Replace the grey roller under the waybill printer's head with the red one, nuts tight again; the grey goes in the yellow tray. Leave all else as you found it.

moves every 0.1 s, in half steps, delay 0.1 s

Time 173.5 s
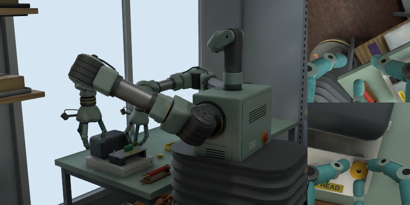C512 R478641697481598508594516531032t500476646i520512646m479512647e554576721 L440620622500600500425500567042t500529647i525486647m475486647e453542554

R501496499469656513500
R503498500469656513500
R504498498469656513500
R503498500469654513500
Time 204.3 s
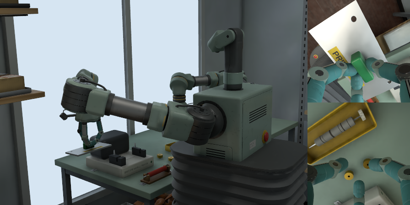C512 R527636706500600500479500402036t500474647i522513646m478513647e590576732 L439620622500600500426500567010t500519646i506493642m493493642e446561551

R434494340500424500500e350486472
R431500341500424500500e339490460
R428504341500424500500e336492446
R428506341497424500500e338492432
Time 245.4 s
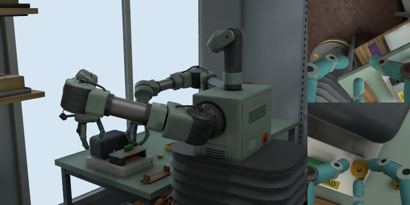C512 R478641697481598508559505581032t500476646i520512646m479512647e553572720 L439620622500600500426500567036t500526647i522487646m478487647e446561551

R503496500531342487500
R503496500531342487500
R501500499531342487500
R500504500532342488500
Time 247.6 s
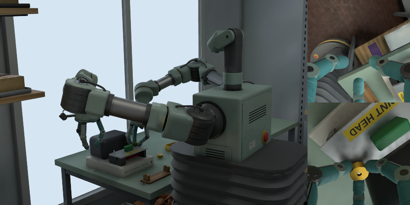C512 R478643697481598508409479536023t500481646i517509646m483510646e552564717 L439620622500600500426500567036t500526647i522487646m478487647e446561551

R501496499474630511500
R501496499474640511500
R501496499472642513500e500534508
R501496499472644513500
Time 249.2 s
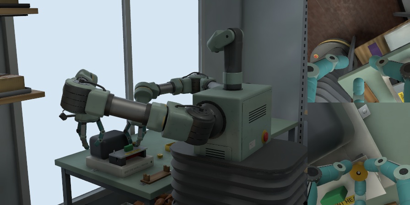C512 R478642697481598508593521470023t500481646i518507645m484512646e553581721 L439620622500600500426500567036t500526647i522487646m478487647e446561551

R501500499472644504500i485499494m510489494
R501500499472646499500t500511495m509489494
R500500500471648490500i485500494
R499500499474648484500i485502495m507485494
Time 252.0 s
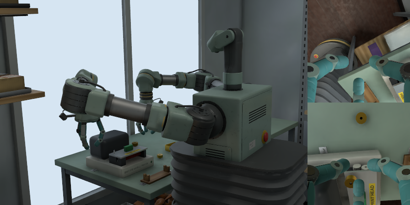C512 R496632708500600500541500409032t500476647i520512647m480512647e566578727 L439620622500600500426500567036t500526647i522487646m478487647e446561551

R554584541500366500500
R534596525500380500500
R520590513500402500500
R512572508500428500500
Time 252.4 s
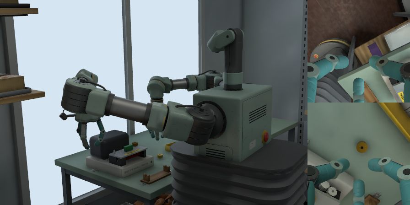C512 R504643714500600500587500451033t500476647i521512646m479512646e573582729 L439620622500600500426500567036t500526647i522487646m478487647e446561551

R507546504500454500500
R504524501
R501508499501488501500
hold
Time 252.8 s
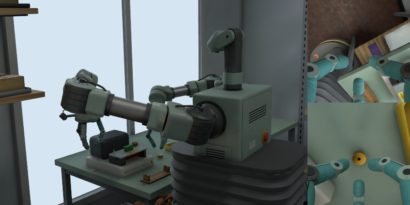C512 R505653716500600499598500482033t500476647i521512646m479512646e574586730 L439620622500600500426500567036t500526647i522487646m478487647e446561551

hold
hold
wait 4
R503512497500502500500t500497500i502501500m497501500
R503528497
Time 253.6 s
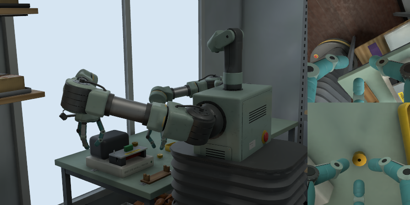C512 R505653716500600500599500484033t500476647i521512646m479512646e574586730 L439620622500600500426500567036t500526647i522487646m478487647e446561551

R503542497501502499500m498501500
R503548497
R503546497
R503540497
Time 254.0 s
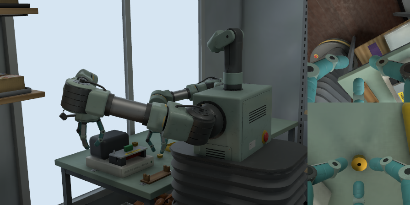C512 R505658715500600500599500483038t500473647i523513646m477513646e574589729 L439620622500600500426500567036t500526647i522487646m478487647e446561551

R501528499
hold
hold
hold
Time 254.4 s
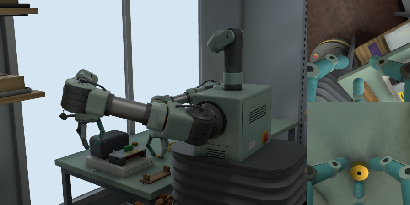C512 R505664715500600500598500483038t500473647i523513646m477513646e573592729 L439620622500600500426500567036t500526647i522487646m478487647e446561551

hold
Rt500505500i497498500m503498500
Rt500506500i496498500m504498500
Rt500506500i496498500m504498500
Rt500505500i496498500m504498500
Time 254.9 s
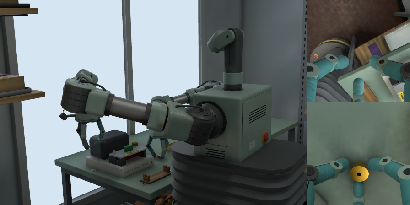C512 R505664715500600500598500483033t500476647i521512646m479512646e573592729 L439620622500600500426500567036t500526647i522487646m478487647e446561551

Rt500502499i499499499m501499499
Rt500505498i494496498m506496498
Rt500508497i491494496m509495496
Rt500506498i492496497m507496497
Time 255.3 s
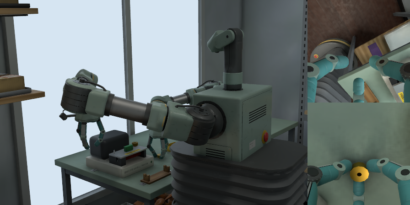C512 R505664715500600500598500483025t500481646i518510646m482510646e573592729 L439620622500600500426500567036t500526647i522487646m478487647e446561551

R503492497t500507497i492496496m508496496
R503472497500494500500m508495496
R501446499500486500500i491495496
R501414499500456500500
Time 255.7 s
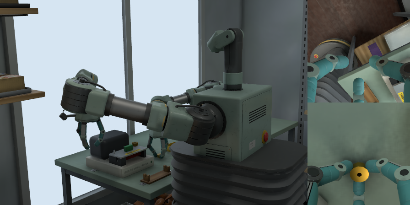C512 R505663715500600500599500483023t500481646i517510646m483510646e573591729 L439620622500600500426500567036t500526647i522487646m478487647e446561551

R501390499500424500500
R497368494500390500500t500507497i490494496m509494496
R489360488500366500500t500509496i489494495m510493495
R467376468499352499500i488493494m511493494
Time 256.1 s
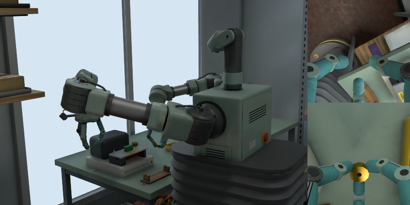C512 R505646715500600500597500525023t500482646i517510646m483510646e574577729 L439620622500600500426500567036t500526647i522487646m478487647e446561551

R441402446499348499500
R412438421499348499500
R390464404500352500500
R379484393500354500500
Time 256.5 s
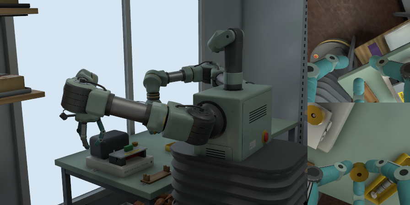C512 R498632709500600500557500582023t500482646i517510646m483510645e566568725 L439620622500600500426500567036t500526647i522487646m478487647e446561551

R374492386499356501500
R372494385499358501500
R375496387500360503500
R384500395500370503500
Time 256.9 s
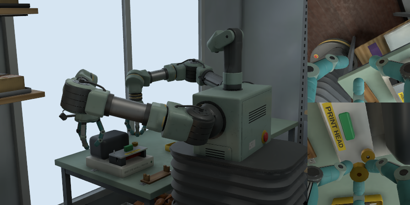C512 R478630692501600500482500598023t500482646i517510646m483510645e545564713 L439620622500600500426500567036t500526647i522487646m478487647e446561551

R398504410500382503500
R420512433499406501500
R444516455499430501500
R470514476499458501500
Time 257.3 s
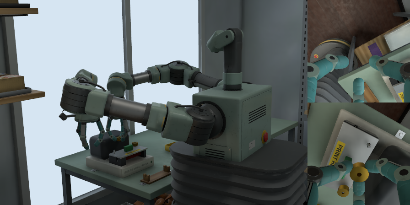C512 R461631676500600500426500567022t500482646i517510646m483510645e528564697 L438620621500600500426500567036t500526647i522487646m478487647e446561551

R488508489
hold
R503498500501498501500
hold
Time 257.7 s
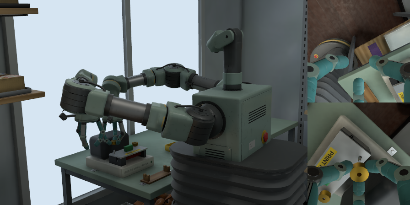C512 R456633673500600499415501553022t500482646i517510646m483510645e524566693 L439620622500600500426500567036t500526647i522487646m478487647e446561551

hold
R503512500
R501528499
R503536500
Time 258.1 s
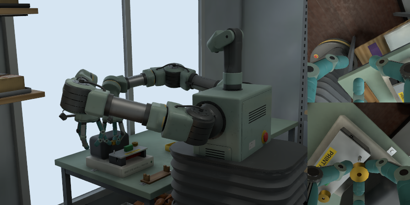C512 R456634673500600500415500552022t500482646i517510646m483510645e524566693 L439620621500600500426500567036t500526647i522487646m478487647e446561551

R503532500
R504524498
R504516498
R504510498
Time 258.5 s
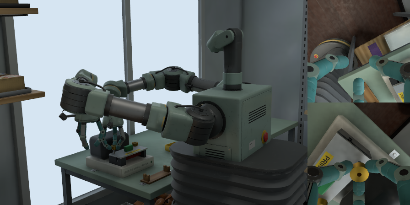C512 R456639673500600500415500552022t500482646i517510646m483510645e524570693 L438620622500600500426500567036t500526647i522487646m478487647e446561551

Ri487494494
hold
hold
hold
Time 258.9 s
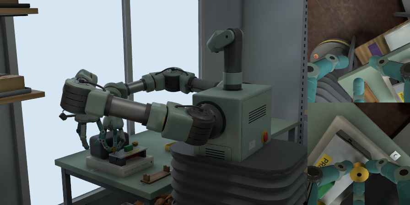C512 R456641673500600500415500552022t500482646i517510646m483510645e524571693 L439620622500600500426500567036t500526647i522487646m478487647e446561551

hold
Rt500507497i490495495m509494496
R504496501t500506497i492496496m506495497
R506496503
Rm507496497
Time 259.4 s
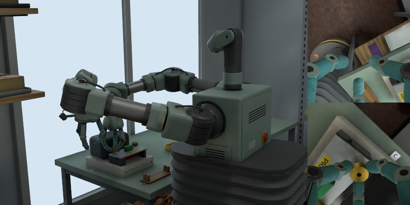C512 R456641673500600500415500552023t500481646i517510646m483509646e524571693 L439620621500600500426500567036t500526647i522487646m478487647e446561551

Rt500506498
hold
hold
R504502498
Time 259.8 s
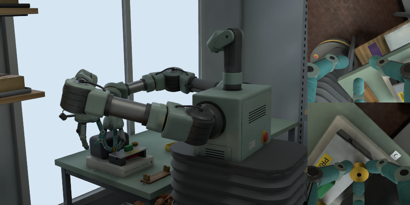C512 R456641673500600500415500552023t500481646i517510646m483510646e524571694 L438620621500600500426500567036t500526647i522487646m478487647e446561551

R503506500
R503510500t500506497m508495496
R504510501500508500500
R506506500503546503500
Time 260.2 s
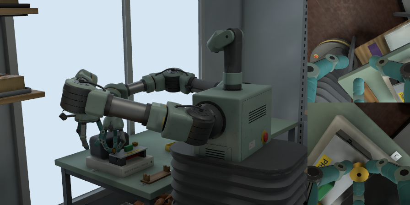C512 R456642673500600500415500552023t500481646i517510646m483510646e524571694 L439620621500600500426500567036t500526647i522487646m478487647e446561551

R506502500507590507500i491495496e497518503
R507498498513620515500t500507497i489494495m509494496
R506498497518632522500m509493495
R506498497517638526500i488495494e503514506
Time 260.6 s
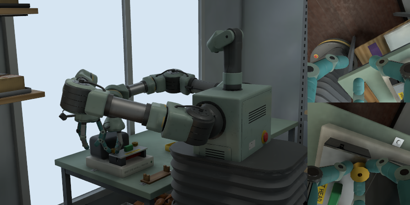C512 R456643673497600505446494584023t500482646i518510646m484511645e524573694 L439620621500600500426500567036t500526647i522487646m478487647e446561551

R506498497513644531500i487495494
R506498497504648531500
R506498500497650530500
R504498501490652529500
